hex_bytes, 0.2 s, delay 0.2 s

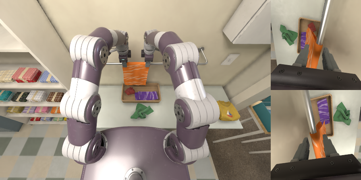R 83 540 571, 1 98 22, 0 22 -98, 40. L -72 538 568, 0 97 24, 0 -24 97, 40. Base. Head 0 57. Camera 1057, 0 84 54, 100 0 0

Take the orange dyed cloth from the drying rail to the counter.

8018078628008008009B180180286C8008008009B3800800800800800
